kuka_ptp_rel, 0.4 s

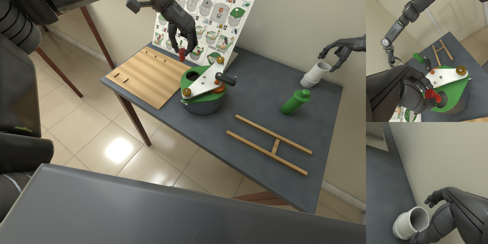R joints 94 45 -103 36 116 -52 -27, 687 -451 111, 0 0 -100, 98 20 0, 63, tips 13 2 104, 20 77 106, 5 77 105, -9 33 55, -18 33 50. L joints 106 37 -97 84 131 -71 -55, 524 86 208, 0 0 -100, 12 99 0, 16, tips 13 -25 105, 20 -53 105, 5 -54 105, -8 -35 47, -18 -35 43. Torso joints 684. Base. Head 10 60. Camera 120 11 487, 49 9 -87, 17 -98 0

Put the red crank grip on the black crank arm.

R: PTP_REL {A1 0.02, A2 0.03, A3 -0.01, A4 0.06, A5 -0.02, A6 0.01, A7 0.04}
R: GRIP(63.0)
L: PTP_REL {A1 1.75, A2 -13.28, A3 2.99, A4 -6.05, A5 2.97, A6 -2.65, A7 -0.20}
L: GRIP(1.1)
